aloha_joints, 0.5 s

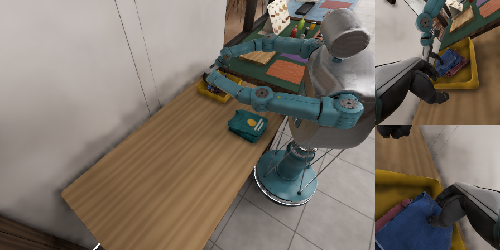R joints 87 41 -89 62 81 -44 7, 677 -295 861, -2 0 -100, 96 30 -2, 39, tips 15 20 124, 21 74 126, 4 74 125. L joints 91 -9 -80 29 111 -54 -52, 623 -116 935, 4 -16 -99, -22 96 -17, 47, tips 15 -16 124, 21 -78 125, 4 -78 125. Torso joints 264. Base. Camera 493 878 1719, 21 -63 -75, -97 -25 -7
[1.593, -0.154, -1.405, 0.510, 1.942, -0.950, -0.903, 0.49, 0.015, -0.016, 0.124, 0.021, -0.078, 0.125, 0.004, -0.078, 0.125, 1.522, 0.709, -1.552, 1.084, 1.415, -0.766, 0.116, 0.41, 0.015, 0.020, 0.124, 0.021, 0.074, 0.126, 0.004, 0.074, 0.125, 0.264, 0.000, 0.000, 0.000]

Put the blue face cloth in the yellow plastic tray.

[1.593, -0.154, -1.405, 0.509, 1.942, -0.950, -0.903, 0.49, 0.015, -0.016, 0.124, 0.021, -0.078, 0.125, 0.004, -0.078, 0.126, 1.508, 0.721, -1.540, 1.099, 1.416, -0.728, 0.085, 0.40, 0.015, 0.019, 0.124, 0.021, 0.074, 0.125, 0.004, 0.074, 0.126, 0.264, 0.000, 0.000, 0.000]
